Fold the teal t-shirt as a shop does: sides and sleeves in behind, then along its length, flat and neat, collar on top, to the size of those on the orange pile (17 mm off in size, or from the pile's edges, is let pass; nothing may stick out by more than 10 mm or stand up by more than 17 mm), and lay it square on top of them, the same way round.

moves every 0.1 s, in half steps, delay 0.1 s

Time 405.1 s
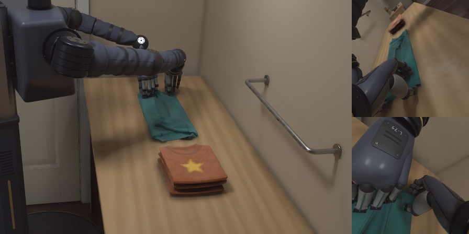C527 R511712721500600498491502600034t515522624i521571625m504571625r488572622l472573609e492644626 L483713712502600495464505593034t515478624i521428625m504429625r487428622l472426609e403643739

Lt501486497i500506499m501504499
R500506500 L500506500
Lt500495499i500504500r500502500l501502500
Lt500502502i500501501m500501501r500502500
Rt499500501 Lt499505502i500499501r500503500l500502500
Lt500505502m500501501l500502500
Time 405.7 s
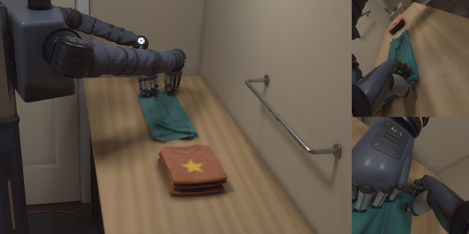C527 R511713721500600498491502600034t515523624i521571625m504571625r488572622l472573609e492644626 L484713712502600495464505593018t516466622i521433625m504432624r487434622l473432609e403644739

Li500500501m500502500r500503500l500503500
Rt500499500
Rt500503500i500499500m500498500r500497499l500498500 Ll500502500
R502508499t500507499i500496500m500495500r500494499l500495500 L500506500t501487496i500507498m500505499r500502500l500502500
R502508496t500506500l500495500 L502508499t503472489i499515495m500509498
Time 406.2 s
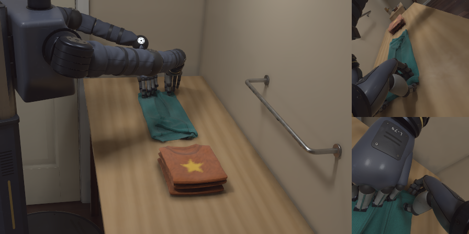C527 R511713721500600498491502600032t515523625i521571625m504570625r488570622l472572609e492644626 L484713712502600495464506593022t516470624i521434625m504434625r488438622l473436609e403644739

R500508494t500506499i500496500m500495500r500495500l500495500 L503508497t505461479i499522491m500513496
R502506496t500505500i500496500m500495500r500496500l500495500 L503506497t504470483i499519492r500502500l500501500
R502508496t500505500i500496500m500495500r500496500l500495500 L502506496m500509497l500502500
R500508494i500496500m500495500r500496500l500495500 L502506496t504473485i500519493m500509497r500502500
R502508493t500506500i500496500m500495500r500496500l500495500 L502508496t504472484i500520492m501509497r500502500l500503500
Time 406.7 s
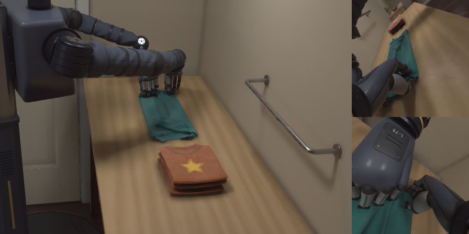C527 R511712720500600498491502600020t515529625i521565625m504562625r488562621l472564609e494644624 L484713711502600495464505593001t516456620i520439624m504441623r488441622l472438609e403644739

R502508493t501506500i500496500m500495500r500496500l500495500 L503508495t504471483i499521491m501510496r500502500
R500506494t501506500i500496500m500495500r500496500l500495500 L502508493i498522491m501511496r500502500l500503500
R502508496t500506500i500496500m500495500r500496500l501495500 Lr500502500
R503508495t501506500i500495500m500495500r500496500l501495500 L502508496t505471482i501523491
R502508493t500507499i500495500m500494500r500496500l500495500 L500508494t503470482m500511496r500502500l500501500
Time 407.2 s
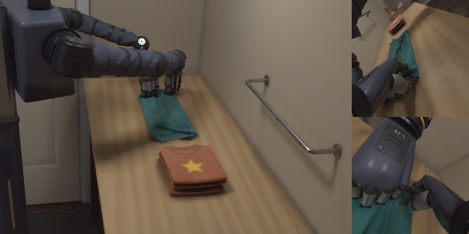C527 R511712719500600498491502600007t515535625i521559625m504555626r488556621l472557609e496644622 L485713710502600495464505593000t518455620i524439625m504442624r488444622l472442609e404644739

Rt500501499i500495500m500494499r500496500l500495500 Ll500501500
R500506497i500493500m500493499r500496500l500495500 Lt502469482i491520492l500502500
Ri500492499m500498499r500495500 Lm501511495r500501500
R502508499i500491498r500495500 Lm501512496r500502500l500502500
Rt502514496i499491497m501495498r500496500l500499500 Lt505472482i490517492m501513495l500502500
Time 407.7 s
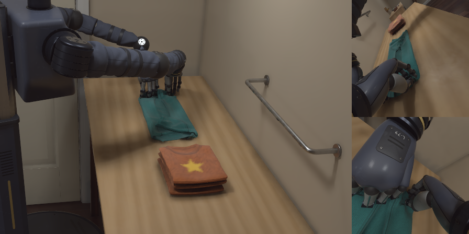C527 R511712718500600499491501600003t515534625i521553626m504552626r488550622l472550609e497644620 L485713709502600495464505593000t516451619i529445624m504443624r488446622l472444609e404644739

Rt504530487i498483492m501490495 L500506500i491518492r500502500
Rt506544475i497476487m501485492 Lt506472482i493520490
Rt507545473i497475486 Li500524489
Ri495476487 L501508502i501524489
Lr500501500l500501500
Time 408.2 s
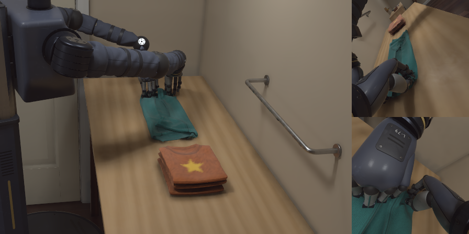C527 R511712718500600499491501600000t515537624i522552626m506552626r488547622l472549609e497644621 L485713709502600495464505593000t511450619i522442625m502441625r488447622l472446609e404644739

Ri497474486m499484491
Rt506544474
R502504499 L500504500
R503498497 L502498499501498504500
R505492496 L502492499503498503500m503516493
R505486496502500499500 L500486497t509472482
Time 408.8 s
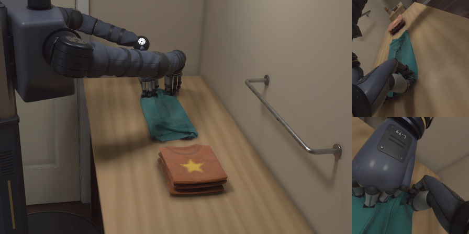C527 R511712718500600499491501600000t515537624i521552626m504552626r488547622l472549609e498643620 L485713709501600495464505593000t511451619i522443625m502441626r487448622l472447609e404643739

R502478496 L500480497503500500500m502516493
R500472494503498500500 L500476494504500502500
R501468492504500502500 L502470490504500502500
R502464487506500500500 L502464487504500502500
R504458483506500500500 L503460485507500502500
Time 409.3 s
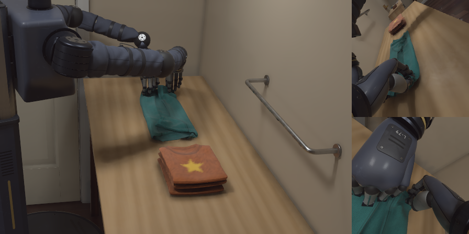C527 R511706716500600501491499600000t515537624i521552626m504552626r488547622l472549609e502640616 L485707708500600498463502593000t512450619i522443625m503440626r487448622l472447609e404640740

R504454480505500503500 L504458480507500502500
R505454478505500503500e528472465 L505458478507500502500e510470502
R505458475504500502500 L505460475507500502500e514468501
R505460472504500502500 L506462474507500502500
R506460471507500502500 L506464471507500502500
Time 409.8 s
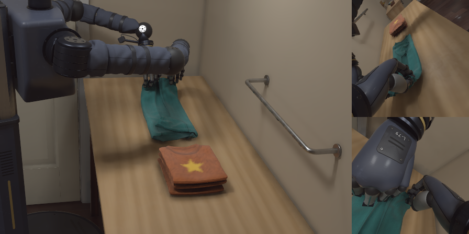C527 R513695711499600506491494599000t515537624i521552626m504552626r488547622l472549609e510634607 L486696703498600505463495593000t512451619i522443625m503440626r487448622l472447609e406633741

R508462467507500502500 L505466469507500502500
R508466464504500502500 L507468468507500502500
R508468464504500502500 L508470467507500502500
R508470464505500503500 L508472464507500502500
R508474464505498503500 L507474465506500500500
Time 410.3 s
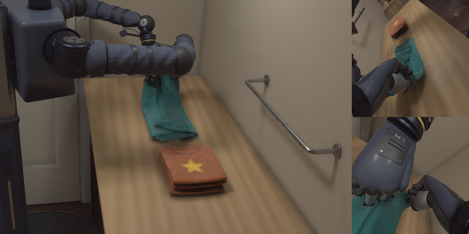C527 R515685703498599511491489599000t515537624i521552626m504552626r488547622l472549609e516629595 L488687695497599511463488592000t512451619i522443625m503440626r487448622l472447609e410628739

R508478464504498502500 L507478465506500500500
R507482468504500502500 L507482468506500500500
R506484471504500502500e509488461 L506486471504500502500
R505490478503500500500e506492476 L504490480504500502500
Re502496487
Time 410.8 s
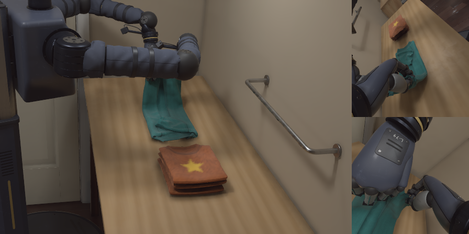C527 R517679694496599516491484598000t515538624i521552626m504552627r488547622l472549609e519627584 L490682686496599516464483592000t512451619i522443625m503440626r487448622l472447609e416624737

L499500498
hold
hold
hold
hold
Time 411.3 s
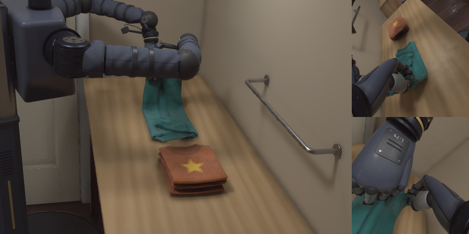C527 R517679693496599516491483598000t515538624i521552626m504552627r488547622l472549609e519627582 L490681685495598518464482591000t512451619i522443625m503440626r487448622l472447609e417623737

R502492490501500502500 L502492490e506486498
R504484480504500502500 L504484480503502500500e515482493
R505484472 L506484474
R505488469504500502500 L506488471506500500500
R506490471504500502500 L506492471506500500500
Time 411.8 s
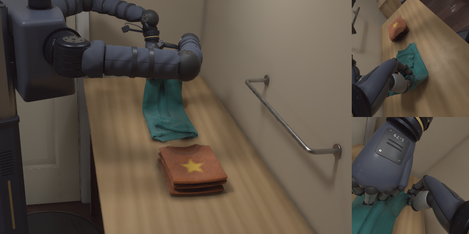C527 R518676689496598518491482598000t515538624i521552626m504552627r488547622l472549609e520626578 L491679682495598519464481591000t512451619i522443625m503440626r487448622l472447609e420621735

R508492469504500502500 L505494469506500500500
R507494465504500502500 L507494468504500502500
R507496462504500502500 L508494464506500500500
R509496461506500500500 L507496462507500502500
R510498460506500500500 L507498462507500502500
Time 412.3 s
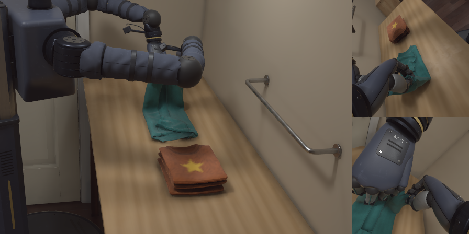C527 R520674680494597522492477597000t515538624i521552626m504552627r488547622l472549609e521628567 L493677673495597524464476590000t512451619i522443625m503440626r487448622l472447609e426618731

R509500458504500502500 L510498462507500502500e533486474
R510500460504500502500 L509500461506500500500e532484473
R509502458507500502500 L507502459506500500500
R508506457 L507506459507500502500
R510506457506500500500e491506455 L510504460507500502500
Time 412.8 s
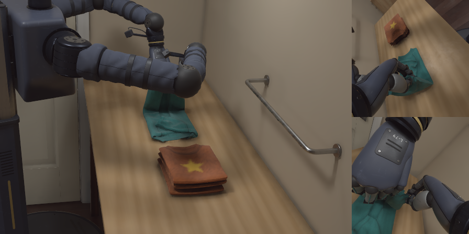C527 R522674669493596527492472596000t515538624i521552626m504552627r488547622l472549609e520630555 L495677663493595530465470589000t512451619i522443625m503440626r487448622l472447609e435615724

R510510457507498502500e489508457 L509510458507500502500
R510512457 L509512458507500502500
R510514457504500502500 L510514460508500501500
R509518458505500503500 L509516461507500499500
R510518460507500502500 L509516461506500500500
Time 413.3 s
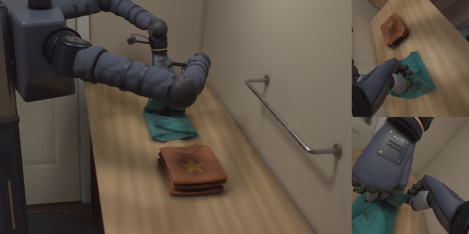C527 R525677658492594532492467594000t515538624i521552626m504552627r488547622l472549609e516633543 L498680653491593536466463586000t512451619i522443625m503440626r487448622l472447609e444614715

R510522460506500500500 L507520462507500502500
R509524461506500500500 L506522464507500502500
R508526464505500503500 L507524465507500502500
R508526467505500503500 L508526467507500502500
R508528467506500500500 L507528468506500500500
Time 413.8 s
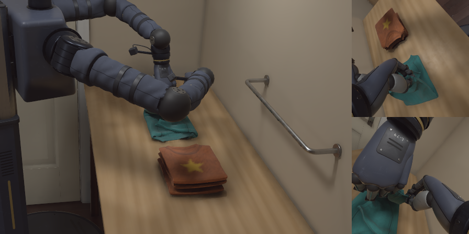C527 R527683648491592537493462592000t515538624i521552626m504552627r488547622l472549609e512638533 L500685643490590542466457584000t512451619i522443625m503440626r487448622l472447609e451616704

R507530468506500500500 L506528471506500500500e518532469
R506532471504500502500e491510487 L506528474507500499500e514544470
R508532475504500502500e487516485 L503530476507500502500e512546471
R507532478506500500500e485522486 L505530478507500502500e509546471
R505532478506500500500 L503530479506500500500e506548474
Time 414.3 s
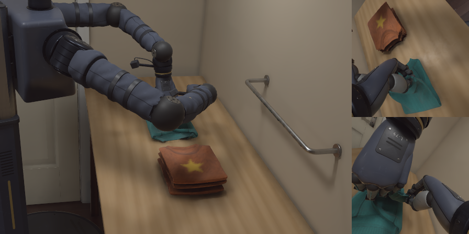C527 R530691640490590542493458590000t515538624i521553626m504552627r488547622l472549609e508643527 L502693635489587548467451581000t512451619i522443625m503440626r487448622l472447609e455625695

R504532480504500502500 L503530482506500500500t509471482e503546476
R503532485504500502500 L503530485506500500500e503542473
R502532487504500502500 L502528487506500500500e500542476
R502528487504500502500 L502528487i497524488m502517492r500502499l500501500e500542476
R501528489503500500500 L502526490504500502500e497534481
